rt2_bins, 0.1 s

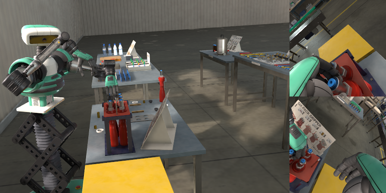R 395 -205 491, 1 -1 -100, 97 24 1, 38, tips 15 20 125, 21 73 126, 4 73 126, -12 74 122, -28 76 109. L 450 -36 301, 0 -1 -100, -30 95 -1, 20, tips 15 -30 124, 21 -66 125, 4 -64 125, -13 -61 122, -28 -62 110. Base. Camera 977 -1678 799, -18 94 -28, 98 17 -5

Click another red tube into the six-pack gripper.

0 128 128 128 128 128 128 154 128 128 128 128 128 128 128 128 128 128 128 128 128 128 128 128 128 129 128 128 128 241 128 128 128 128 128 128 128 128 128 128 128 128 128 128 128 128 128 128
